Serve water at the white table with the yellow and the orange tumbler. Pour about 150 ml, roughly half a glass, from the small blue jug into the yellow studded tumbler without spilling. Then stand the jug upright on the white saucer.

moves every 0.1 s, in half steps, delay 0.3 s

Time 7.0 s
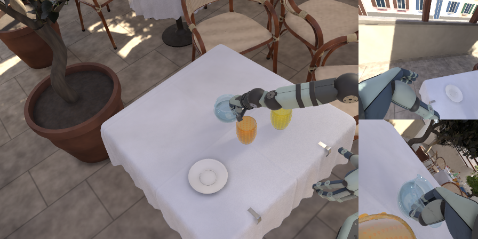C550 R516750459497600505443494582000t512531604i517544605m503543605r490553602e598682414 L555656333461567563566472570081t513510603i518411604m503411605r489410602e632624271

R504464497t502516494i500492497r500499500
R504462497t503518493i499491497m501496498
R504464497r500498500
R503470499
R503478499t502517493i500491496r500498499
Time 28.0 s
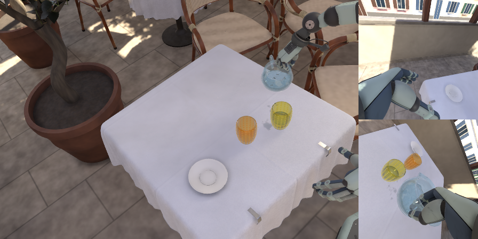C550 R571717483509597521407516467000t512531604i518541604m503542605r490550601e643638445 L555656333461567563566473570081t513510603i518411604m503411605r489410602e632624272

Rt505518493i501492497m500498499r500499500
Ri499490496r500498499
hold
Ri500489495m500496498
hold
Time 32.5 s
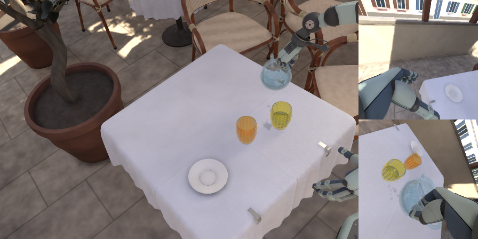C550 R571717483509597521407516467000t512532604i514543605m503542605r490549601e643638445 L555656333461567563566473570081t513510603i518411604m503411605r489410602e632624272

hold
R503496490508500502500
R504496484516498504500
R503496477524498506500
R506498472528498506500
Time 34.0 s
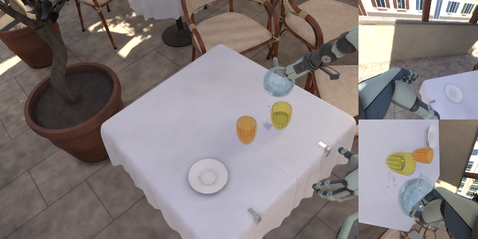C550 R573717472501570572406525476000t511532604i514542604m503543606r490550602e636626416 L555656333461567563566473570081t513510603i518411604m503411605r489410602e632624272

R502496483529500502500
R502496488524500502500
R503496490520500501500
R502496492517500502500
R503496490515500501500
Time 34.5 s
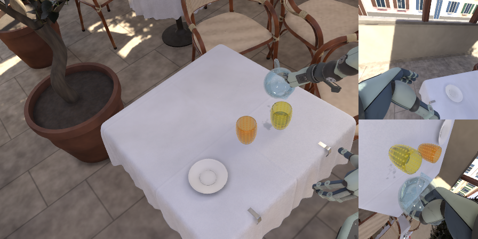C550 R573716468500548588406530484000t511532604i514542604m503543606r490551602e628629401 L555656333461567563566472570081t513510603i518411604m503411605r489410602e632624272

R502496492513500500500
R501496494509500500500
R503498495508500502500
R503498495508500502500
R503498495506500501500e492508494
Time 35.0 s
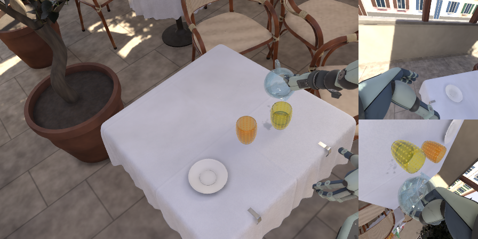C550 R572715466500537593406531487000t511532604i514542604m503543606r490551602e624632394 L555656333461567563566472570081t513510603i518411604m503411605r489410602e632624272

R502498496506500501500e495506502
R502498496506500501500e495506502
R503498495506500501500e491508495
R503496495506500501500e490510490
R503496495509500500500e489512487
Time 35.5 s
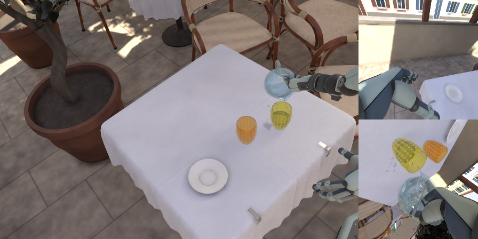C550 R573715465500531595406532489000t511532604i514542604m503543606r490551602e622634392 L555656333461567563566472570081t513510603i518411604m503411605r489410602e632624272

R503498495508500502500t505518493r500496498
R502498496
R501498498502500501500
R503498504496500500500
R502498508488500501500
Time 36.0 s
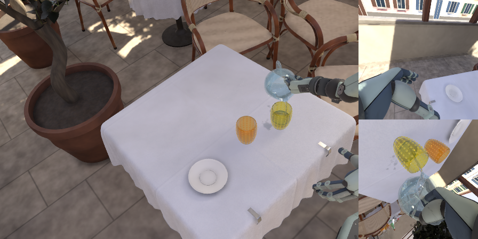C550 R573715464500526597406532491000t512532604i514542604m503543606r490551602e620636390 L555656333461567563566472570081t513510603i518411604m503411605r489410602e632624272

R502498513479500500500
R501498514473500499500
R502498517466500500500
R501500519462500500500
R501500519460500499500
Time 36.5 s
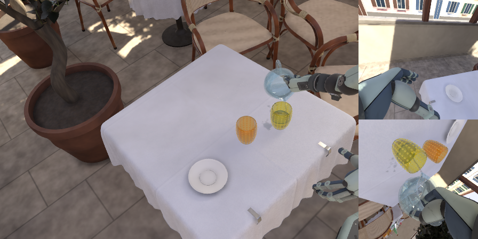C550 R573716467500538593406531487000t512532604i514542604m503543606r490550601e625631397 L555656333461567563566472570081t513510603i518411604m503411605r489410602e632624272

R501498519460500499500
R501496519462502500500
R500496521462502500500
R502494522462500500500
R500492525462500500500
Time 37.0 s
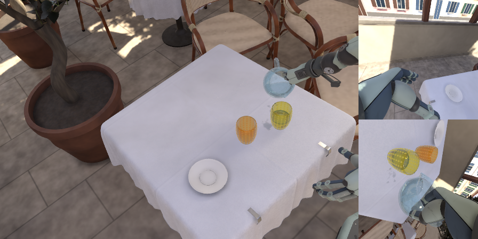C550 R572717471501567574406526477000t512532604i514542604m503543605r490550601e636626416 L555656333461567563566473570081t513510603i518411604m503411605r489410602e632624272

R501492528460500499500i502489496r500499499
R500492530459500501500
R501494532461502502500
R500494530464502499500
R501494523473500499500
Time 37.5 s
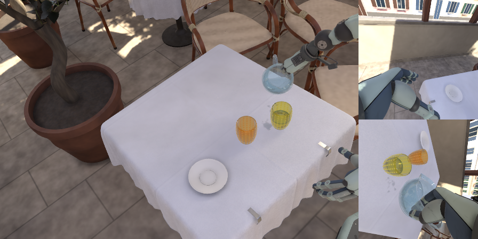C550 R572717477501589546407517469000t512532604i515543605m503542605r490550601e644630434 L555656333461567563566473570081t513510603i518411604m503411605r489410602e632624272

R501494512484500500500
R500494504490500502500i501490495r499500500
hold
R503496499
Rt501518493i500491496r501499500
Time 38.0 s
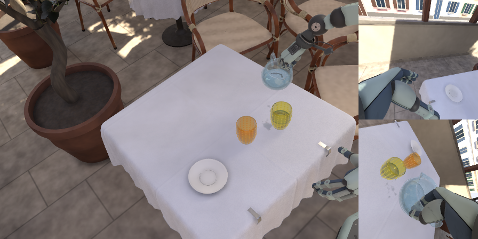C550 R572717482502596526407512466000t513532604i516542605m504542605r490550600e646636444 L555656333461567563566473570081t513510603i518411604m503411605r489410602e632624272

hold
hold
hold
hold
hold
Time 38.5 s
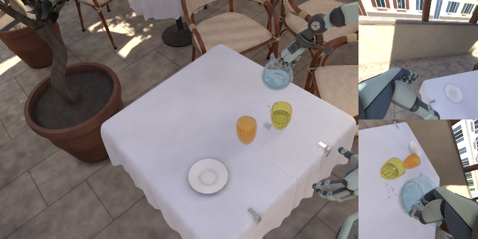C550 R572716483502597525407511466000t512532604i517543605m503543606r490551601e647636445 L555656333461567563566473570081t513510603i518411604m503411605r489410602e632624272

hold
hold
hold
hold
hold
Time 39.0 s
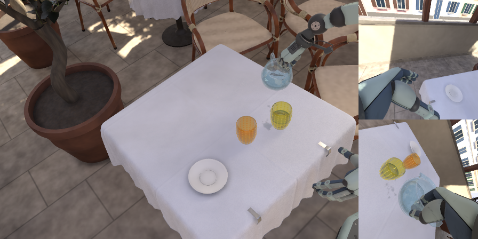C550 R572716483502597525406511466000t512532604i517543605m503543606r490551601e647636445 L555656333461567563566473570081t513510603i518411604m503411605r489410602e632624272

Rt503517493i500491497m500495497
hold
hold
hold
hold
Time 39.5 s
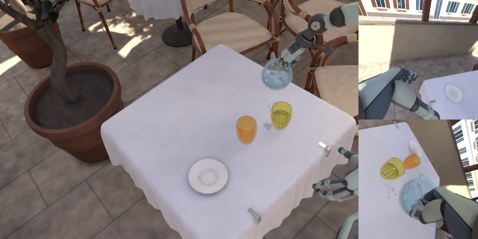C550 R572716483502597525406511466000t513532604i519543606m503543605r490551601e647636445 L555656333461567563566473570081t513510603i518411604m503411605r489410602e632624272

Ri498493497m501496498r500499500
hold
hold
Ri499491496r500498499
Rt503518493i499489496m500494498
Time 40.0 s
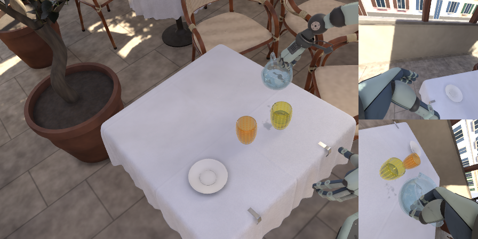C550 R572716483502597525406511466000t513532604i518543606m504543605r490551602e647636445 L555656333461567563566473570081t513510603i518411604m503411605r489410602e632624272

hold
hold
hold
hold
hold
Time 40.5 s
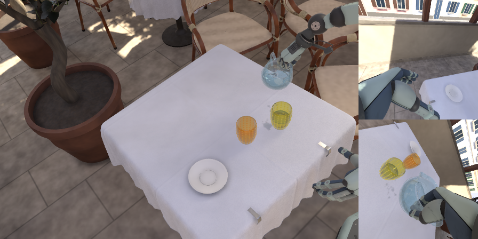C550 R572716483502597525406511466000t513532605i518543606m503542606r490551601e647636445 L555656333461567563566473570081t513510603i518411604m503411605r489410602e632624272

hold
hold
hold
hold
hold
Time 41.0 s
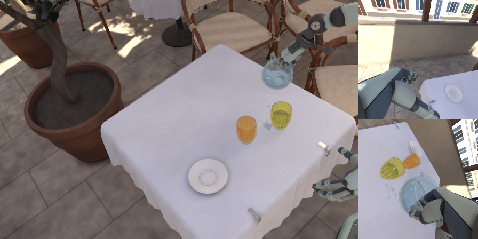C550 R572716483502597525406511466000t513531605i517542605m503542606r490550601e647636445 L555656333461567563566473570081t513510603i518411604m503411605r489410602e632624272

Rt503519492m500496497r500500501
hold
hold
Rm501496498r500498499
hold
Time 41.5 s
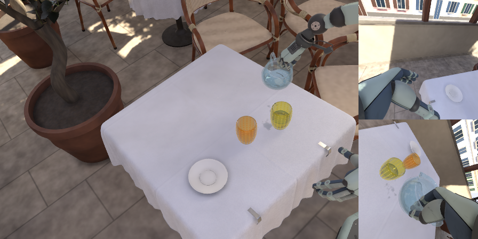C550 R572716483502597525406511466000t512532605i517542605m503543605r490551602e647636445 L555656333461567563566473570081t513510603i518411604m503411605r489410602e632624272

hold
hold
hold
hold
hold
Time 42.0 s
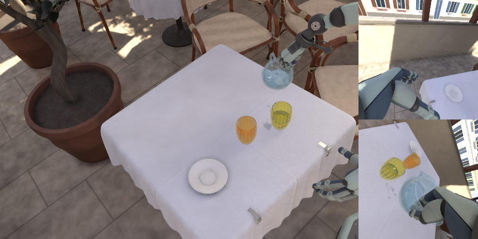C550 R572716483502597525406511466000t513532604i517542605m504543606r489551601e647636445 L555656333461567563566473570081t513510603i518411604m503411605r489410602e632624272

hold
hold
hold
hold
hold
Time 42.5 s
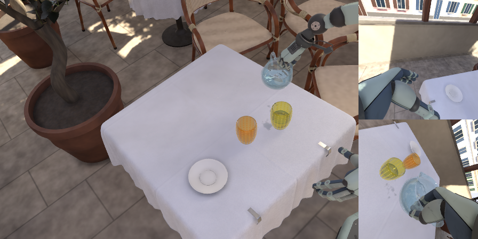C550 R572716483502597525406511466000t513532604i517542606m504543605r489551601e647636445 L555656333461567563566473570081t513510603i518411604m503411605r489410602e632624272

hold
hold
hold
hold
hold
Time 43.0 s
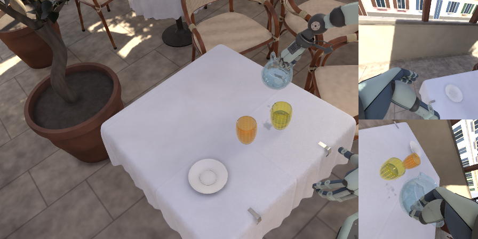C550 R572716483502597525406511466000t513532604i517542606m504543605r489551601e647636445 L555656333461567563566473570081t513510603i518411604m503411605r489410602e632624272

hold
hold
hold
hold
hold
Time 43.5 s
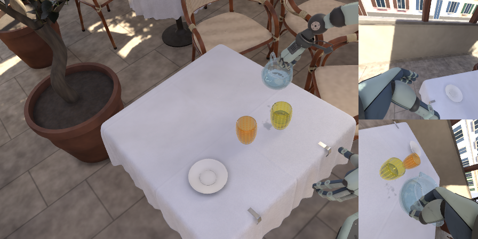C550 R572716483502597525406511466000t512532604i517542606m504543605r489551601e647636445 L555656333461567563566473570081t513510603i518411604m503411605r489410602e632624272

hold
hold
hold
Rt504518493m500495498
hold
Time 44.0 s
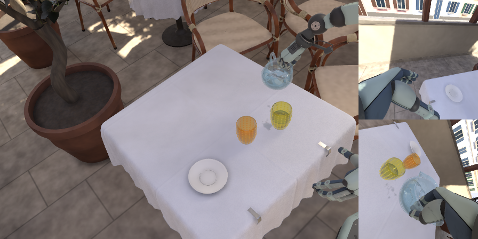C550 R572716483502597525406511466000t512532604i518542606m504543605r489551601e647636445 L555656333461567563566473570081t513510603i518411604m503411605r489410602e632624272

hold
hold
hold
hold
hold
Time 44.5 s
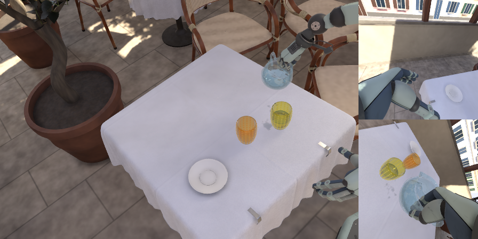C550 R572716483502597525406511466000t513532605i517542605m503542606r489550601e647636445 L555656333461567563566473570081t513510603i518411604m503411605r489410602e632624272

hold
hold
hold
hold
hold
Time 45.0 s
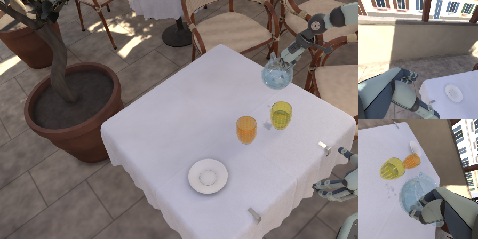C550 R572716483502597525406511466000t513531605i517542605m503542606r489550601e647636445 L555656333461567563566473570081t513510603i518411604m503411605r489410602e632624272

hold
hold
hold
hold
hold
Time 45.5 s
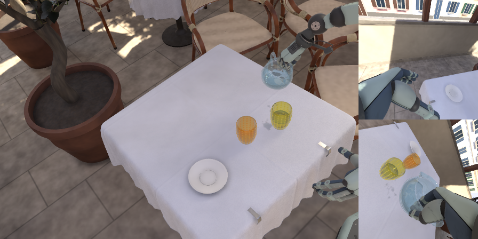C550 R572716483502597525406511466000t513531605i517542605m503542606r489550601e647636445 L555656333461567563566473570081t513510603i518411604m503411605r489410602e632624272

hold
hold
hold
hold
hold
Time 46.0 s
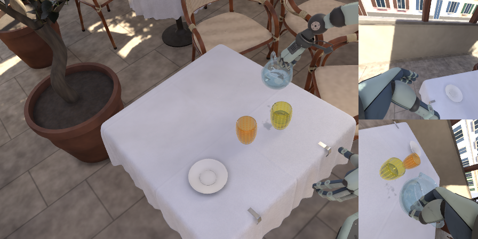C550 R572716483502597525406511466000t513531605i517542606m503542606r489550601e647636445 L555656333461567563566473570081t513510603i518411604m503411605r489410602e632624272

hold
hold
hold
hold
hold
